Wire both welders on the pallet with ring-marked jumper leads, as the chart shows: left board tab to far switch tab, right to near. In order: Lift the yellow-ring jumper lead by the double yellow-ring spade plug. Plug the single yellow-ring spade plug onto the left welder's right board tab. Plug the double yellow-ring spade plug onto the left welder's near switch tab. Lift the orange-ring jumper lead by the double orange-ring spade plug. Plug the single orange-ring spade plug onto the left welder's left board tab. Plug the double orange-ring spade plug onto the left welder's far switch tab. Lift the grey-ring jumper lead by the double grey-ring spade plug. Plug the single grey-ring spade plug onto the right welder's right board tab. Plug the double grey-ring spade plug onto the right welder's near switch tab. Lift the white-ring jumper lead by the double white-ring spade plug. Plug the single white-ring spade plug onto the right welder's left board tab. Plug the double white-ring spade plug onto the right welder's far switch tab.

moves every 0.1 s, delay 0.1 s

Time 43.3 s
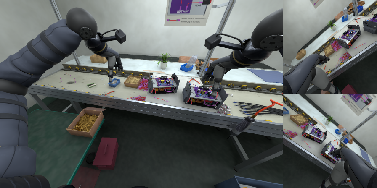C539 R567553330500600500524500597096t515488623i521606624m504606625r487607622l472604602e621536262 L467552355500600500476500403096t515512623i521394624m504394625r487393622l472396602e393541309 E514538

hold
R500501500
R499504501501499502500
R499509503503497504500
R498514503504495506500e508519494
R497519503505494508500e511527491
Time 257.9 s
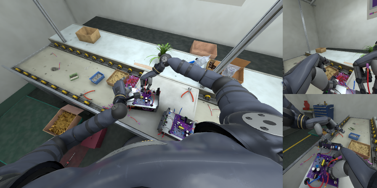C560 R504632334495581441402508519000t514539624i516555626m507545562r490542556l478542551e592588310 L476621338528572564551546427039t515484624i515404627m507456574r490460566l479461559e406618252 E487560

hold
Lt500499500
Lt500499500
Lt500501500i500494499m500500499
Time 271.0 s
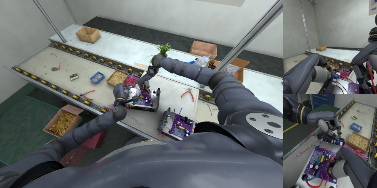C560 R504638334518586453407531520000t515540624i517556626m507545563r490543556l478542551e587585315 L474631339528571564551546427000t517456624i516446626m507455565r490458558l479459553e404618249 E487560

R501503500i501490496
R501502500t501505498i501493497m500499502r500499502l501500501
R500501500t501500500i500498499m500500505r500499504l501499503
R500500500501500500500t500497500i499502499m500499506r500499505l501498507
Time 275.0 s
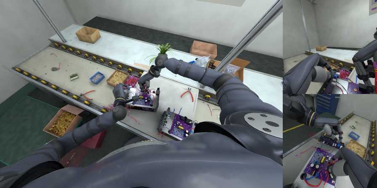C560 R504635334510592461402516515000t515542625i516553626m506545565r490542558l479541553e592585312 L474631339527571565552546428000t517456624i516446626m507455565r490458558l479459553e404618249 E487560

R500500500500500504500t501517493i503480492
R501500500501500510500t500518493
R501501500501500509500r500501500
R501503500
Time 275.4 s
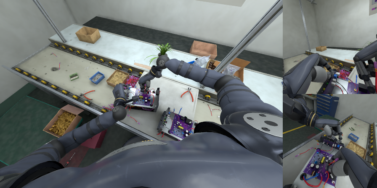C560 R504635334506592462402512515000t517542625i519552626m506545563r490542556l478542551e594586310 L474631339527571565552546428000t516455624i516445626m507455565r490458558l479459553e404618249 E487560

R500503501500500501500
R500504501
R500504501
Rt499515494i500483493
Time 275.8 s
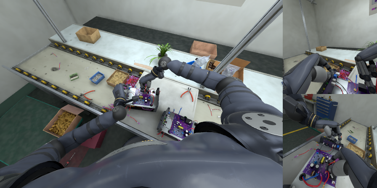C560 R504636334500593462401506515000t517542625i519552626m506545563r490543556l478542551e595587309 L474631339527571565552546428000t516455624i516445626m507455565r490458558l479459553e404618249 E487560

Rt498509497i499489496m500500501r500500501l500499501
Rm500500503r500499502l501499502
Rm500499504r500499503l501499503
hold
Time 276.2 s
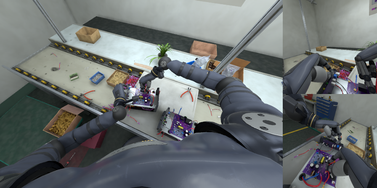C560 R504636334500593462401506515000t516542625i518553626m506545564r490543557l478541552e595587309 L474631339527571565552546428000t516455624i516445626m507455565r490458558l479459553e404618249 E487560

Rm500500502r500499502
hold
Rm500500501l500499501
hold
